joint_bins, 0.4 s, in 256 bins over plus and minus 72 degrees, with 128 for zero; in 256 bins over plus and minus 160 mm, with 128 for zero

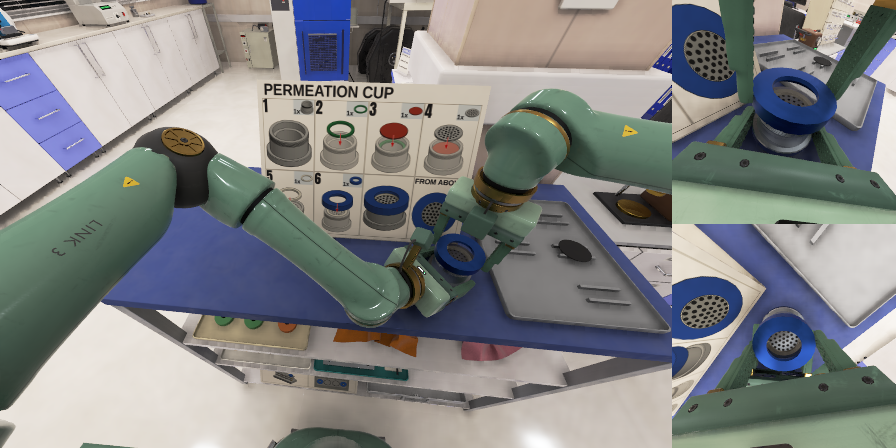R joints 107 49 -93 119 -120 110 -108, 433 -198 971, -1 0 -100, -60 -80 1, 80. L joints 102 -2 -122 109 158 59 98, 431 -194 915, 50 -78 -37, -84 -54 1, 78. Torso joints 273. Base. Camera 172 5 1307, 67 5 -74, 7 -100 0

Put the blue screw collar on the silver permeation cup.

126 128 127 128 127 126 129 163 128 128 128 128 128 128 128 160 128 128 128 128
